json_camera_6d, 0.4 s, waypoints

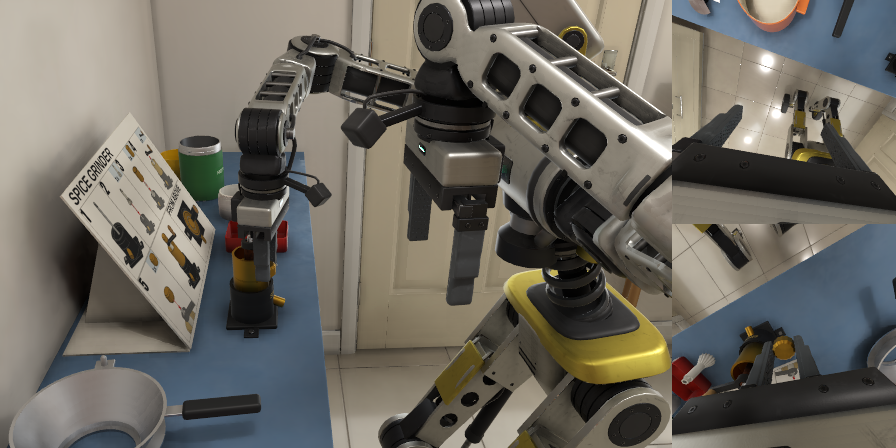R -104 64 897, -3 90 44, -16 43 -89, 28. L 95 31 564, -2 90 43, -17 -43 89, 110. Base. Camera 589, 2 -90 -43
{"right": {"position": [-0.104, 0.064, 0.897], "rotation": [0.987, 0.092, -0.129, -0.156, 0.430, -0.889], "gripper": 0.028}, "left": {"position": [0.095, 0.031, 0.564], "rotation": [-0.985, 0.052, -0.165, -0.171, -0.431, 0.886], "gripper": 0.110}, "base": [0.000, 0.000, 0.000]}

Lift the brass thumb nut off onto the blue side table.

{"right": {"position": [-0.093, 0.137, 0.902], "rotation": [0.540, 0.378, -0.752, -0.841, 0.219, -0.495], "gripper": 0.000}, "left": {"position": [0.095, 0.030, 0.564], "rotation": [-0.985, 0.052, -0.165, -0.171, -0.431, 0.886], "gripper": 0.110}, "base": [0.000, 0.000, 0.000]}
